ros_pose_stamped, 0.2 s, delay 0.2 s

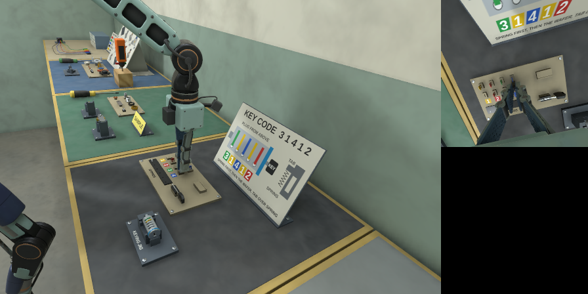R 647 67 40, 0 0 -100, 50 -87 0, 8. Camera 698 -536 437, 7 87 -49, 100 -3 9
pose: {position: {x: 0.6473, y: 0.0671, z: 0.0398}, orientation: {x: -0.967, y: -0.256, z: 0.002, w: 0.001}}
gripper: {position: 0.0080}

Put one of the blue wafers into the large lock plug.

pose: {position: {x: 0.6474, y: 0.0672, z: 0.0399}, orientation: {x: -0.967, y: -0.256, z: 0.002, w: 0.001}}
gripper: {position: 0.0000}
